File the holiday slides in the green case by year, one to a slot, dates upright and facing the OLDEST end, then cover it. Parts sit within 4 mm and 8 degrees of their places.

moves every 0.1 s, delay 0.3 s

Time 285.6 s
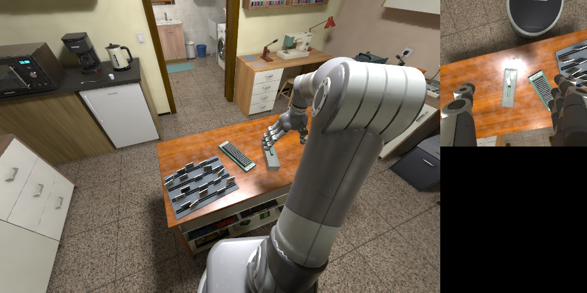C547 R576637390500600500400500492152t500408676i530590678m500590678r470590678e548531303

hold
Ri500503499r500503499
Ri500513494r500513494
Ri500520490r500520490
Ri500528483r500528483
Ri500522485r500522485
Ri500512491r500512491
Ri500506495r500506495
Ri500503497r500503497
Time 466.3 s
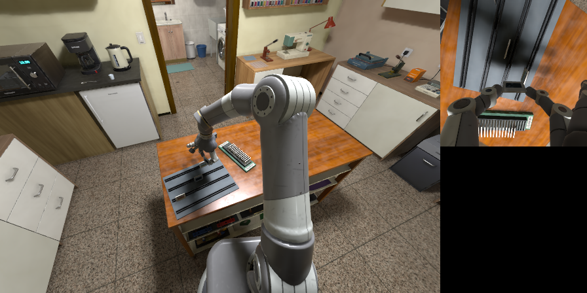C547 R483673397496600505441494581045t500466676i530626655m500534678r470626655e530546328

R524500530500534499500
R525500531500534499500
R525501531501534500500
R525502531501534500500
R524502530501533500500
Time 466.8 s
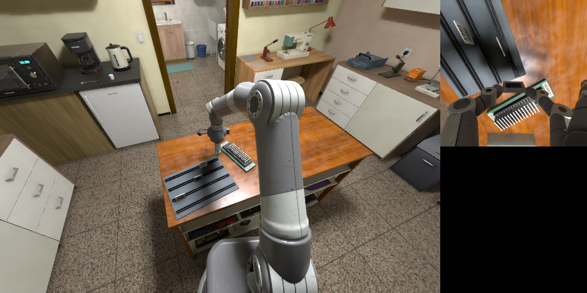C547 R496673414500600505505495600045t500466676i530626655m500534678r470626655e528552334

R523504529500532500500
R520504525500527500500
R516504519501521499500
R510502512501514499500
R505501506501507500500
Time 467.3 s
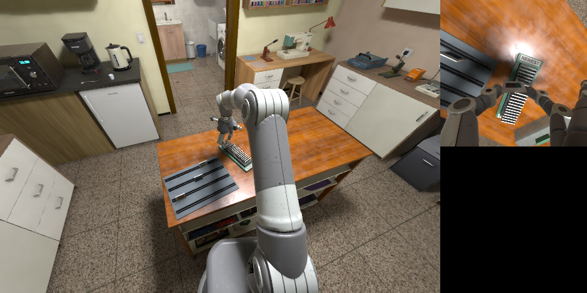C547 R510674431503600504564495577045t500466676i530626655m500534678r470626655e526562342

R502502503
R501502501
R500502500
R500501499500500500500
R500501499
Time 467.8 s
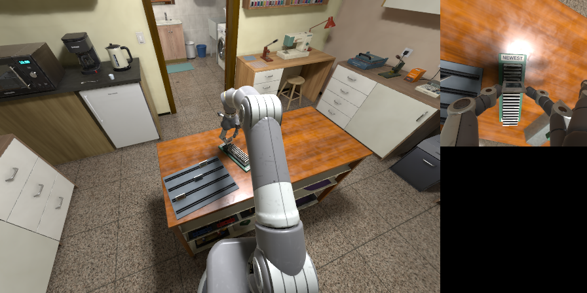C547 R514676436504600504577494564045t500466676i530626655m500534678r470626655e526566345

R500500500
hold
hold
R500500499501500499500
R500501499501501499500
R500502498502501498500e500497498
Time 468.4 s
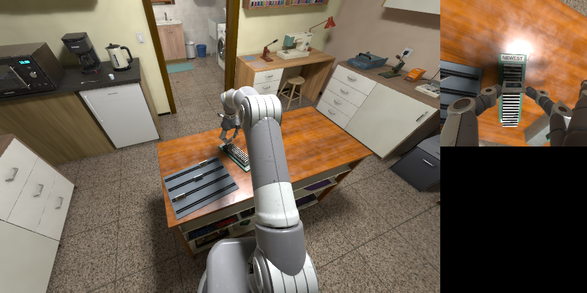C547 R514676436504600504577494564045t500466676i530626655m500534678r470626655e526566345

R500506497503501497500
R498510497504501496500
R497514497504500495500
R498514498
R500512500501500499500
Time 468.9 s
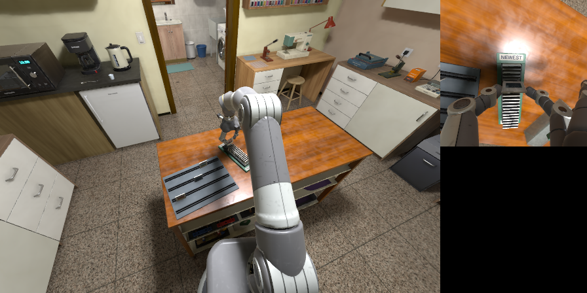C547 R513679435509599509577487562045t500466676i530626655m500534678r470626655e523564343

R501508500
R500505499
R499504499
R498504498
R499505499499500501500
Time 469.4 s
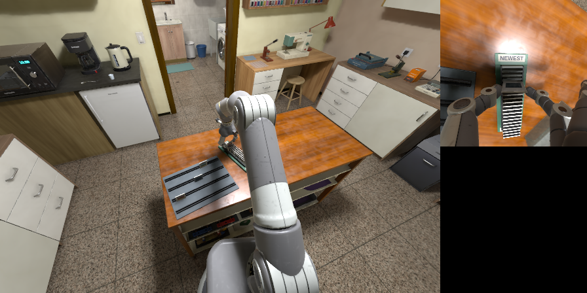C547 R513685434512599511577484562045t500466676i530626655m500534678r470626655e521565344

R501506501498500503500
R503509502496500505500
R504509503495500506500
R503507503496500505500
R502505501
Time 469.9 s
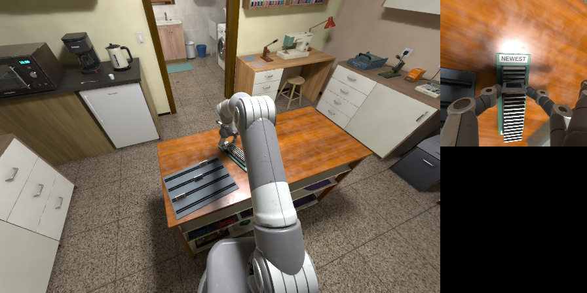C547 R513688435508599508577489562045t500466676i530626655m500534678r470626655e524568346

hold
hold
hold
Rt500499500m500499500
R500499500t500499500
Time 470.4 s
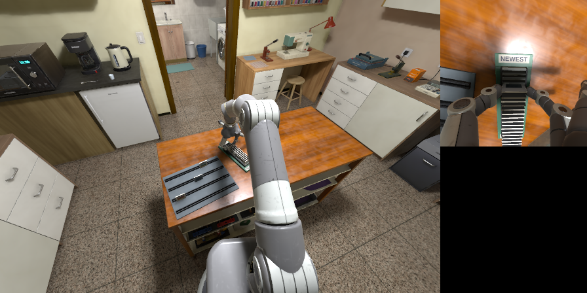C547 R514690435504600504578494563045t500466676i530626655m500534678r470626655e527571348

R500497500m500501500
R500494500t500499500m500502500
R500487500t500497500m500503500
R499481500t500496500m500504500
R497480498t500495500i500499501r500499501
R493484494500501500500m500501500
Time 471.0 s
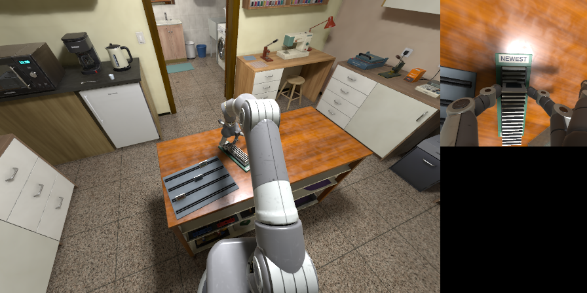C547 R514687435504600504578494563050t500464676i530626655m500537678r470626655e527570347

R485491487500502500500
R476496480499502500500i500499501
R467499474499503500500
R462500469500504500500
R459500467500503499500
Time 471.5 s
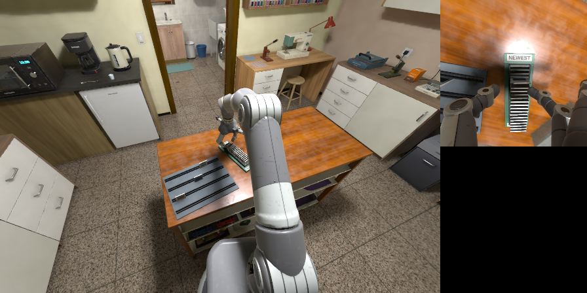C547 R507680430504600504579495561057t500459676i530625656m500539678r470625656e523563343

R459501466500503499500
R459504467499504500500
R461505469499504500500
R467505473500503500500e486495490
R474505478500502500500
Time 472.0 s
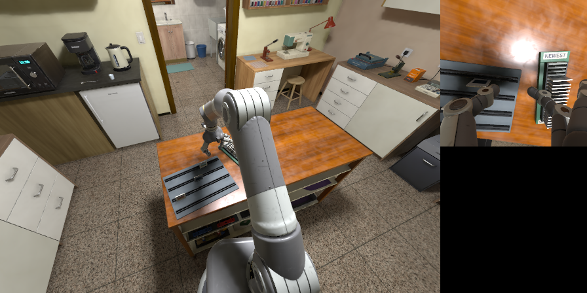C547 R485681411505600504583494555057t500459676i530625657m500539678r470625656e512555334

R483504486
R491503493
R496502497
R500501499
R501501500
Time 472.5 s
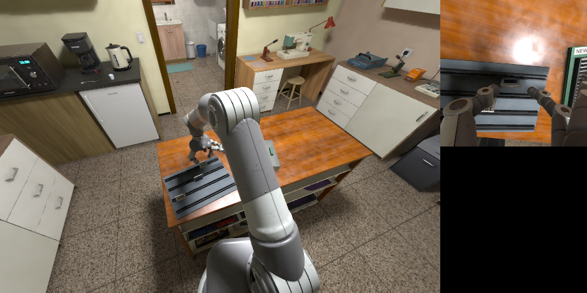C547 R473683401505600503585494552057t500459676i530625657m500539678r470625656e506554330

R500501500500501500500
R500500500
hold
hold
hold
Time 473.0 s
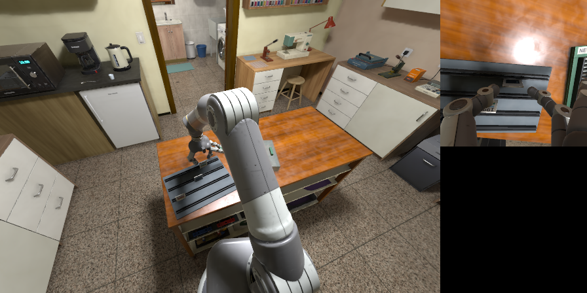C547 R473684401505600503586494551057t500459676i530625657m500539678r470625656e505554330

R500502500
R500505500
R500509500
R500512500
R500512500
R500510500
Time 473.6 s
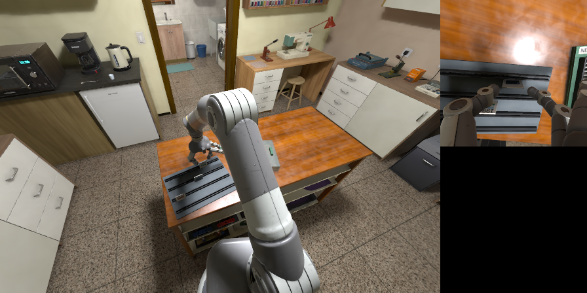C547 R473686401505600503586494551057t500459676i530625657m500539678r470625656e505555331

R500506499
R500503500
R501502500
hold
R500500500
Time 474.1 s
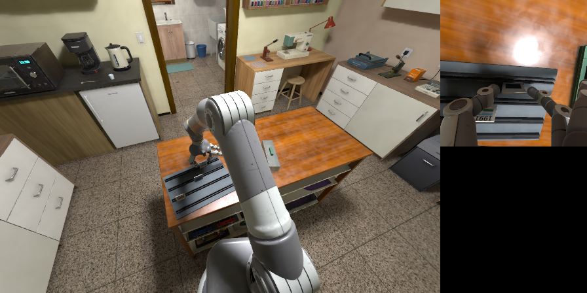C547 R472691401505600503586494551057t500459676i530625657m500539678r470625656e504558332

hold
Rt500506500i500501498m500494500r500501499
hold
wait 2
Rt500504499i500500501m500496499
Rt500505499i500499501m500495499
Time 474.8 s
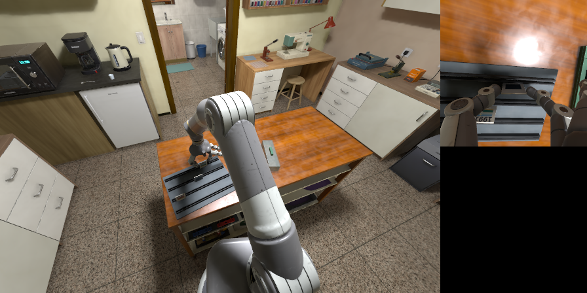C547 R473691401505600503586494551048t500463676i530625656m500535678r470626656e504558332

Rt500506498i500501500m500493498
Rt500507498m500491498
Rt500507498i500501499m500490497
Rt500507499m500489497
hold
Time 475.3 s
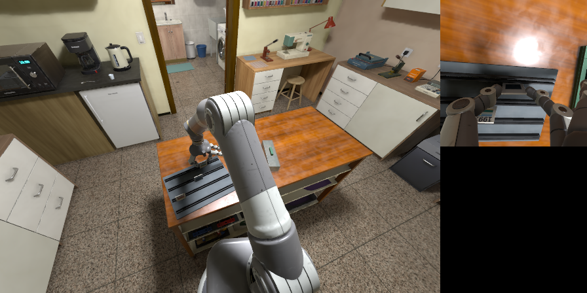C547 R473691401505600503586494551046t500465676i530627655m500534678r470626656e504558332

hold
R500496500
R500491500
R501482500
R501473500
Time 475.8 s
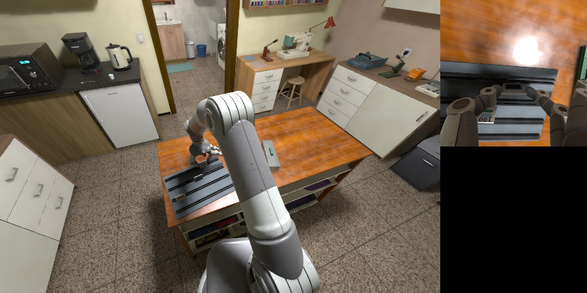C547 R473691401505600503586494551045t500465676i530622659m500534678r470626656e504557332

R501468500
R502469501
R506477506499499500500
R512486512
R520494520500498500500
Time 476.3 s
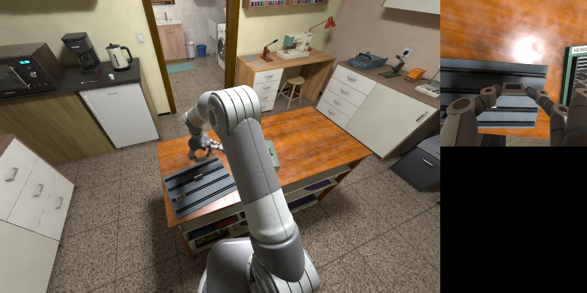C547 R473676401505600504586494551045t500465676i530622659m500534678r470626655e507551327

R527498526500497500500
R533500530500496500500
R536501533500496500500
R537501534500496500500
R536502534500496500500
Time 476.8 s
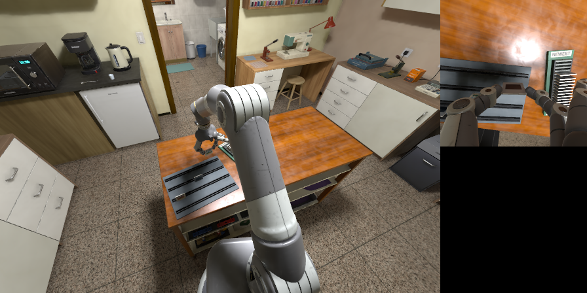C547 R485672413505600503583494556045t500465676i530622659m500534678r470626655e513553331

R536503533500497500500
R534504532501497500500
R528504527501497500500
R522504520501497500500
R514502513
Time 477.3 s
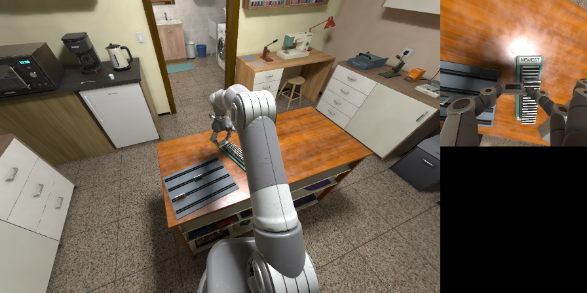C547 R505674432505600503579494562045t500465676i530622659m500534678r470626655e521563342

R507501507
R503501503
R501502500
R500502500
R499501500
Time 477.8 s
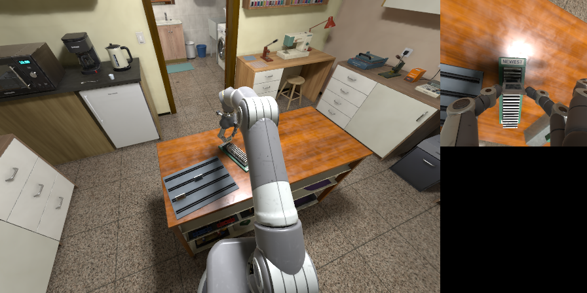C547 R512675438505600504577494564045t500465676i530622659m500534678r470626655e525568346

hold
hold
hold
R500503499501500498500
R499507498502500496500e496499499
R497511498503500495500
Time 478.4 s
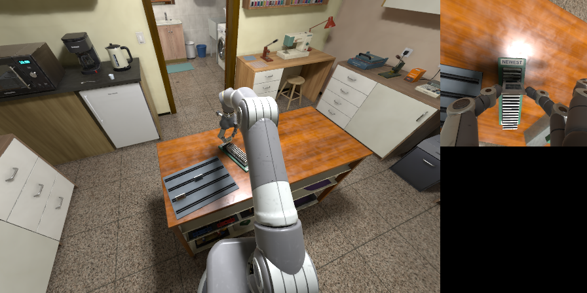C547 R512676438505600504577494564045t500465676i530622659m500534678r470626655e524568346

R497514498504500494500
R498514498
R499511499
R501508500
R500506499
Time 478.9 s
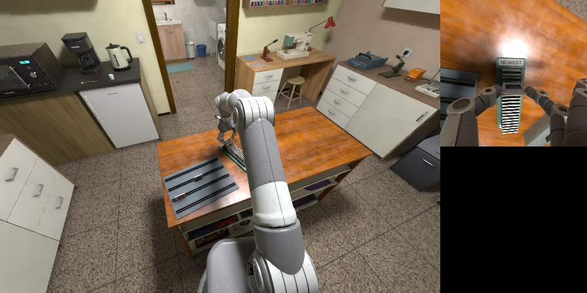C547 R511681437513599509576485563045t500465676i530622659m500534678r470626655e520568345

R498504498
R498504498
R499505500499500501500
R501506501498500503500
R503508502496500505500
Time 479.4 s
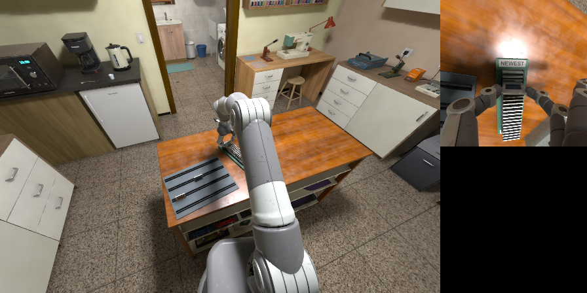C547 R511685437513599509576484563045t500465676i530622659m500534678r470626655e520569346

R504509503495500506500
R503508502496500504500
R502505501499500502500
R500502500
hold
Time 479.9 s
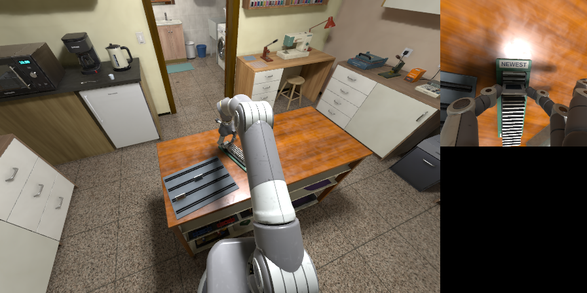C547 R512689438506600503577494564045t500466676i530622659m500534678r470626655e524575350

hold
Rt500499500m500499500
R500499500t500499500i500502499
R500497500i500501500m500501500
R500493500t500499500m500502500
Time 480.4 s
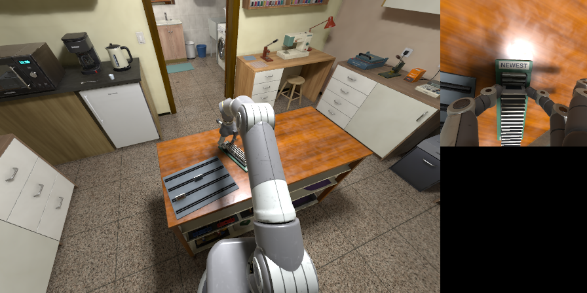C547 R512690438505600503577494564045t500466676i530622659m500534678r470626655e525575350

R500486500t500497500m500503500
R500481500t500496500m500504500
R499481498499497500500t500495500m500503500
R497484495499493500500i500503498m500501500r500499501
R493490490500486500500t500498500i500503497
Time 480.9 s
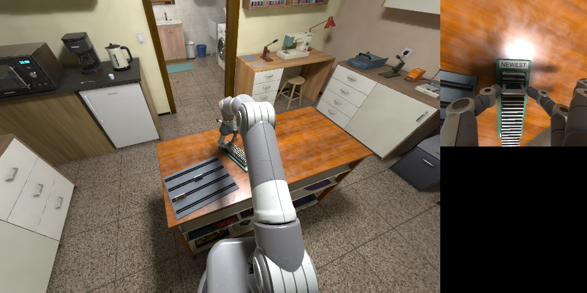C547 R512686438505600503577494564051t500463676i530621660m500537678r470626655e525572349

R489496484500479500500i500503497
R485499479500472500500
R483500476500467500500
R482500474500465500500
R481500473500465501500
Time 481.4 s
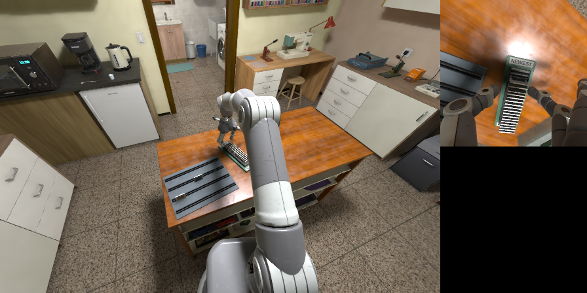C547 R508680432504600504557495582056t500459676i530624658m500539678r470625656e526564344

R481500474499465501500
R483499475499465500500e510489492
R482500475500465500500e510490493
R482500474500465500500
R482500474499465500500
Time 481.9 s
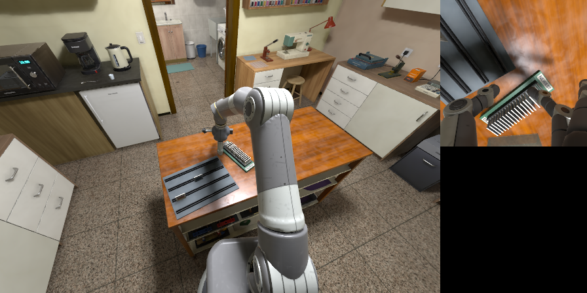C547 R497680418500600506492494600056t500459676i530624657m500539678r470625656e530556338

R482500474499465500500
R481500475499465501500
R482499475499465501500
R482499474500465500500
R482500474500465500500
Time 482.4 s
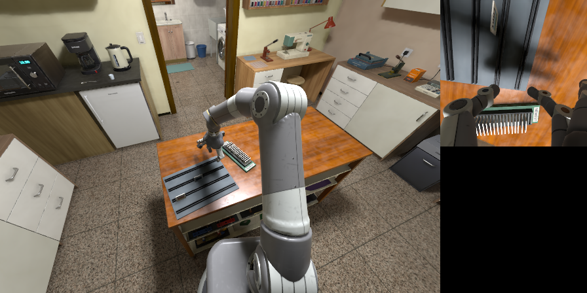C547 R487680403497600505430494571056t500459676i530624657m500539678r470625656e533552334

R481501475499465500500
R481502476499465500500
R482504475499465501500
R483505475499466501500
R485505479500471500500e502506505
